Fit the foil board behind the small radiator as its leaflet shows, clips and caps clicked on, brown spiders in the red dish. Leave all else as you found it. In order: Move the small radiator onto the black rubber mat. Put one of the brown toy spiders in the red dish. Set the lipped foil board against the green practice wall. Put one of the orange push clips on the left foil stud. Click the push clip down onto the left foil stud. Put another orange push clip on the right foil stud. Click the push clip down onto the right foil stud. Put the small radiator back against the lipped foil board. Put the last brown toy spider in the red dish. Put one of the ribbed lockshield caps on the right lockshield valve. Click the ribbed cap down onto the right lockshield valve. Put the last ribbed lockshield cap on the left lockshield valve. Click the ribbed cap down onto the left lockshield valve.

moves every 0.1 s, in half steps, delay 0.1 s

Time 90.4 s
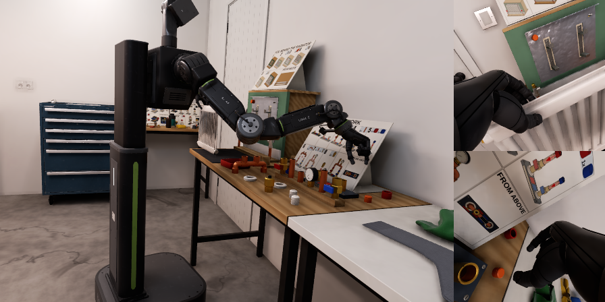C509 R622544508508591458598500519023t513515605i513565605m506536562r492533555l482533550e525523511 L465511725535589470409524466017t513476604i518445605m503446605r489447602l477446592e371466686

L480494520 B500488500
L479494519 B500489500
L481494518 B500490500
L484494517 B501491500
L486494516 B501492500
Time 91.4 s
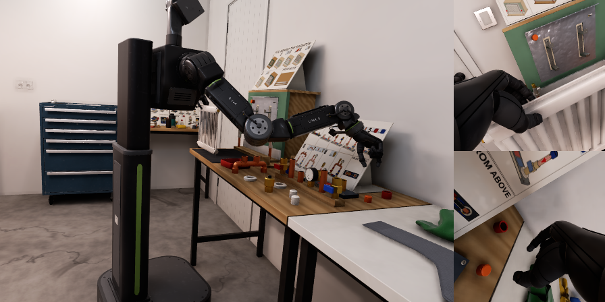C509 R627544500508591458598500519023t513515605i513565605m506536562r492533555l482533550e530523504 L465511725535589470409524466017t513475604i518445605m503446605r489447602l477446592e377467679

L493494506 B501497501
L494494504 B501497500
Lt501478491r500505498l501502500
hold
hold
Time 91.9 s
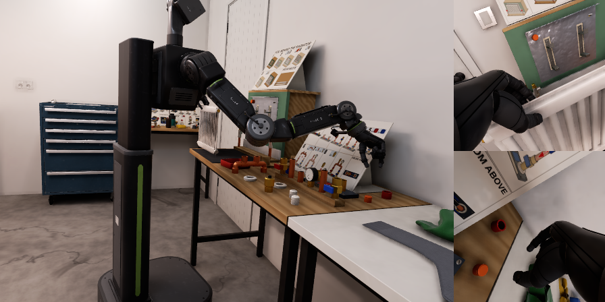C509 R628545499508591458598500519023t513515605i513565605m506536562r492533555l482533550e531523503 L466511725535589470409524466017t513476604i518445605m503446605r489447602l477447592e378467679

R496504498 Lt502476491i499511496
R489538500
R480574500 Lt502475490i499512496
R477598498 Ll500502499
R479600493
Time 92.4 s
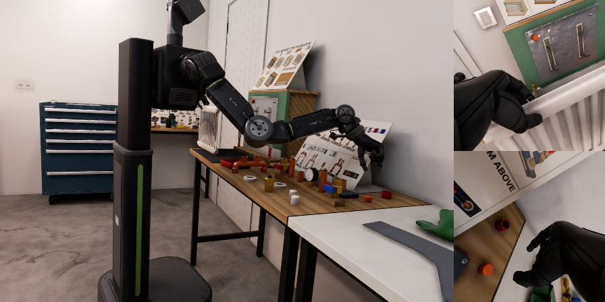C509 R627552499508591458598500519023t513515605i513565605m506536562r492533555l482533550e527526503 L466511725535589470409524466017t513476604i517445605m503446605r489448602l477447592e378467679

R487588485 Li500511496
R494572480
R499558478
R501548478 Ll500501500
R500530485
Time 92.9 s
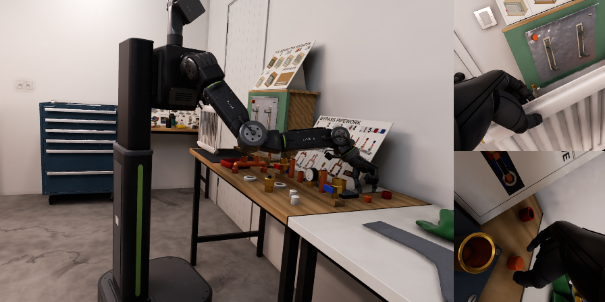C509 R625568496508591458598500519023t513515605i513565605m506536562r492533555l482533550e525529503 L466511725535589470409524466017t513476604i518445605m503446605r489448602l477447591e378467679

R500514491
hold
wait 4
R500500500
hold
hold
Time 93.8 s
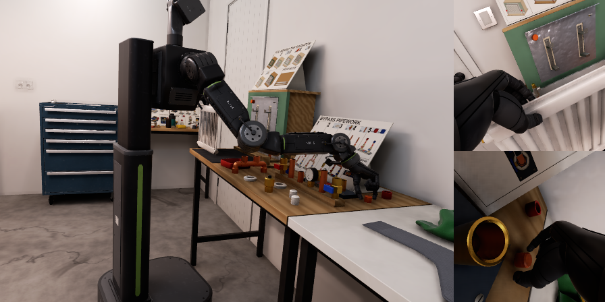C509 R625571495508591458598500519023t513515605i513565605m506536562r492533555l482533550e525528504 L466511725535589470409524466017t513476604i518445605m503446605r489448602l477447592e378467679

hold
Rt500503500i500498500
Rt500505500i500496500 Lt501475490i499512496m501506498r501505498
Rt500505500
Rt500505500i500496500
Rt500504500i500496500
Rt500504500i500496500
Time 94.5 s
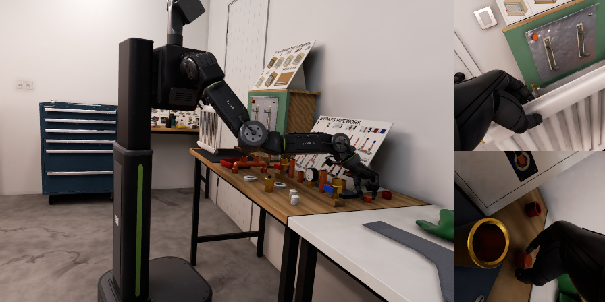C509 R625571495508591458598500519015t513521605i513560605m506536562r492533555l482533550e525528504 L466511725535589470409524466017t513476604i517445605m504446605r489448602l477447592e378467679

Rt500505500i500496500
Ri500496500
Rt499500500i499500500 Lt501476491m500505498r501504499
Rt500506498i501494499l501500499
Rt501514495i502488496m500500498r500500498l501500498
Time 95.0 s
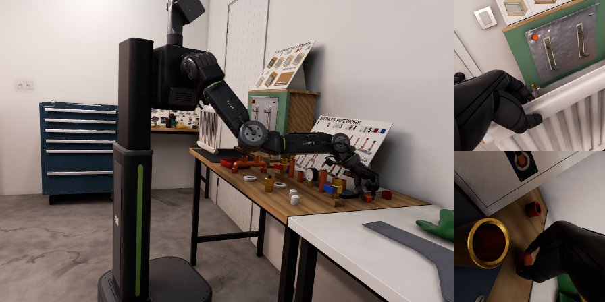C509 R625571495508591458598500519010t513524605i512557605m506536562r492533555l482533550e525528504 L466511725535589470409524466017t513476604i517445605m504446605r490447602l477447592e378467679

Rt502518494i503483494m500500497
Rr500500497l501500498
Rm500500497l500500498
Rr500500498l500500498 Lt500476491i500511497
Rm500500497r500500498l500500498
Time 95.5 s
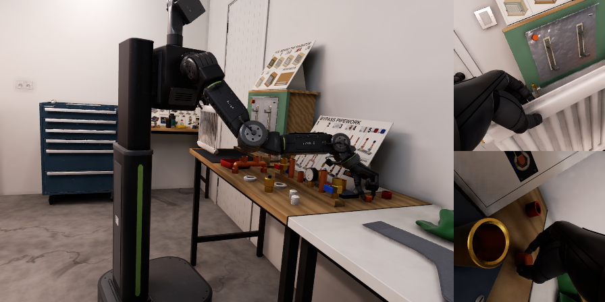C509 R625571495508591458598500519007t513526604i514555605m506536557r492533551l482533546e525528504 L466511725535589470409524466017t513476604i517445605m504446605r490447602l477447592e378467679

hold
Rm500500497r500500498l500501498 Lt500477492
Lt500479493i500510497
R498486499 Lt500480493i500509497m500504498
R498462499m500501499r500501499l500501499
R499430497 Lt500481493i500508497
R499404497 Lt500480493
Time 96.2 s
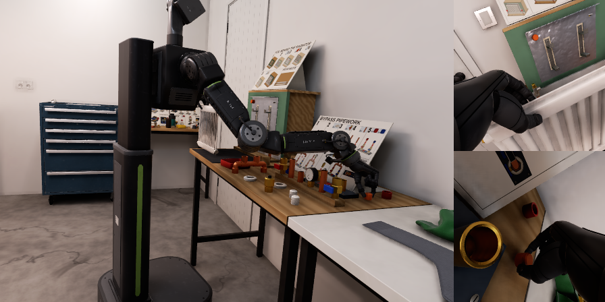C509 R625566495508591458598500519008t513526604i514555605m506537553r492534549l482534544e525528503 L466511725535589470409524465018t513476604i518445605m504446605r490447602l477447592e378467679

R499386497m500501499r499501499l500501499 Lt500479492i500509497
R499376497 Lt501476491i499511497m500505498
R498394499 Lt501475490i499512496r500505498
R497432497 Lt501473490i499513496m500507498
Rt502517494r500501499 Lt501474490
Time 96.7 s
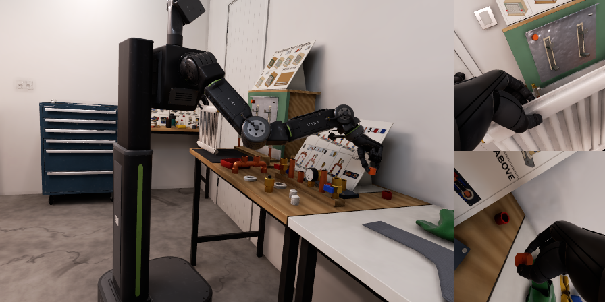C509 R625545495508591458598500519008t513526604i514555605m506538552r491535548l482535543e528524499 L466511725535589470409524465017t513476604i517445605m503446605r490448602l477447592e378467679

hold
Lt501477492i500511497r500504498
R498498499 Lt500480493i500510497m500505498
Lt500483494i500508497r500503499l500501500
L499494497t499484495i500507498m501504498
Lt499485496 B500501500
L501494494t500482495i500508498r501503499 B500502500
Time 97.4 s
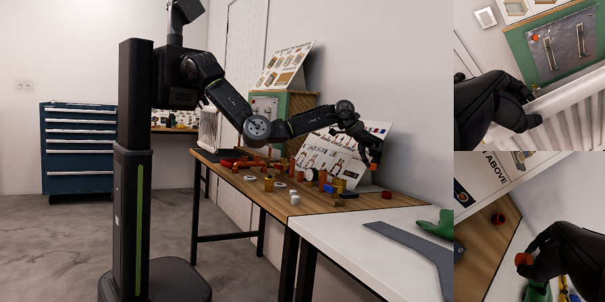C509 R625544495508591458598500519008t513526604i514555605m506538552r491536547l482535543e528524499 L466511725535589470409524465018t512477605i518445605m504447605r489448602l477447592e378467679

L501494492t500481494 B500503500
L502494490m500504498 B500504500
L505494489t500483495 B500505500
Rt503516495 L506494487 B500506500
L506494485t500484495i500507498 B500507500
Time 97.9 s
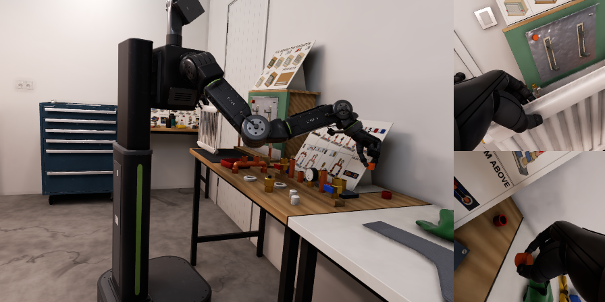C509 R624544497508591458598500519008t513526604i514555605m506538552r491536547l482535543e527524501 L466511725535589470409524465018t513477605i518445605m504446605r490447602l477447592e376467681

L507494484 B499508500
L508496482 B499509500
L509494480r500502499 B500510500
L511496479 B500510500
L513496480 B499511500
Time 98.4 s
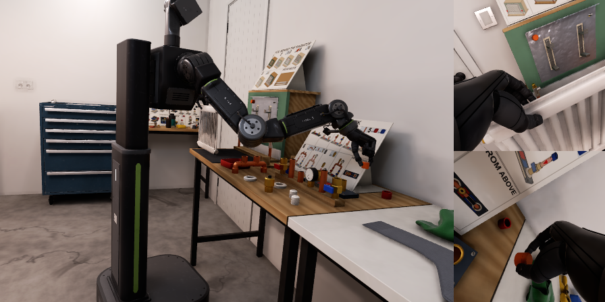C509 R621544501508591458598500519008t515526604i514555605m506538552r491536547l482535543e524524505 L465511725535589470409524465018t513477605i518445605m504446605r490447602l477447592e373466684

L513494475 B499512500
L513494475 B500512500
L514494473t500482495 B500513500
L519494471 B499514500
L518494469 B499514500
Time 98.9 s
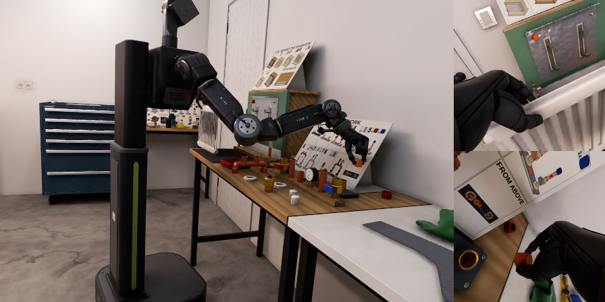C509 R617544506508591458598500519008t515526604i514555605m506538552r491536547l482535543e520524511 L465511725535589470409524465018t513476605i518445605m504446605r490447602l477447592e369465689

L518494469t500484495 B500515500
L519496467 B500516500
L522496466t499486496i499506498m500503499l501501500 B499516499
L522496466 B499516500
L521494463 B499516500
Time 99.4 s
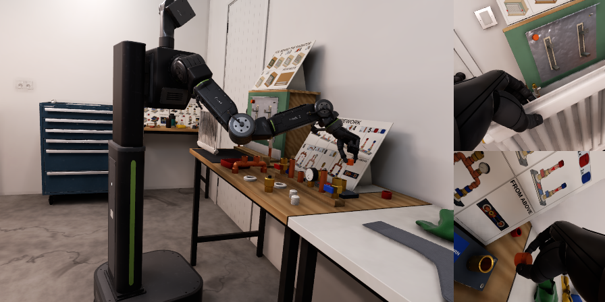C509 R612544513508591458598500519008t515526604i514555605m506538552r491536547l482535543e515524517 L465511725535589470409524465018t513476605i517445605m504446605r490447602l477447592e364465696

L522496464 B499517500
L522496464 B499517500
L523496462 B500517500
L523496462t500485495r500502500l500501500 B500518500
L524496460 B499518500
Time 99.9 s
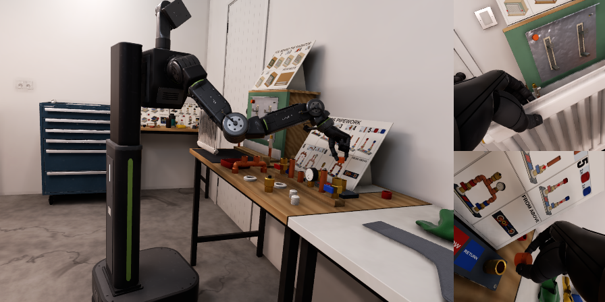C509 R607544520508591458598500519008t515526604i514555605m506538552r491536547l482535543e510524525 L465511725535589470409524465018t513476605i517445605m503446605r489447602l477447592e360466704

L523496462 B499518500
L522496459t501483494i500508497m500505498r500503499 B499518500
L524496460t501480493i500510497r500504499 B499518500
L526496461t501478493i500510497m500506498l500502499 B499517500
L523496462t501476491i500511496 B500517499
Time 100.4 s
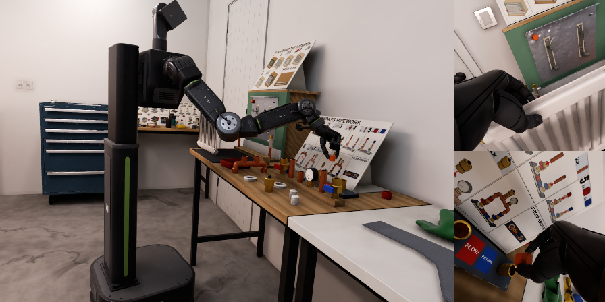C509 R601544528508591458598500519008t515526604i514555605m506538552r491536547l482535543e504524532 L465511725535589470409524465017t513476605i517445605m503446605r489448603l477447592e357467713

Rt500516495 L524496460r501504499 B500518499
L524496460t502478492i500511497l501501500 B499518500
L524496460i500510497 B499517500
L521496461 B499516500
L523496462t501479493 B499516500
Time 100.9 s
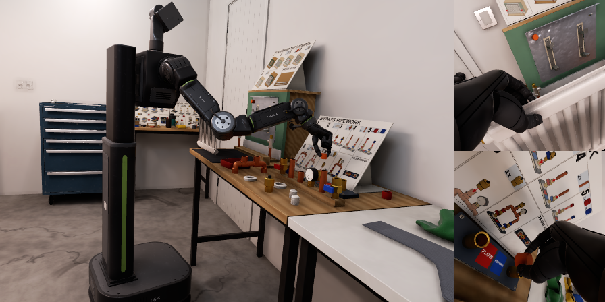C509 R596544535508591458598500518008t513526604i514555605m506538552r491536547l482535543e499524540 L465511725535589470409524465017t513476605i518445605m503447605r490448603l477447592e355471723

L523496462t501480493i500509497l500501500 B499516500
L522496464t501481494m500505498 B500515500
L522496464 B500515500
L522496464t501482494 B499514500
L520496465m501504498r500503499 B499514499
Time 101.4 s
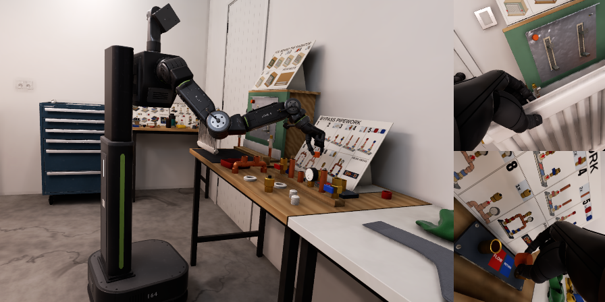C509 R591544542508591458598500519008t513526604i514555605m506538552r491536547l482535543e494524546 L466511725535589470409524465018t512476605i518446605m503447605r490448603l476447592e354476731

L517496466 B499513500
L516496468t502480493 B500513500
Rt502516495 L518496469t502478492m500505498 B500512500
L517496470t503477492i499510497r501504499 B500511499
L517496472 B499510500
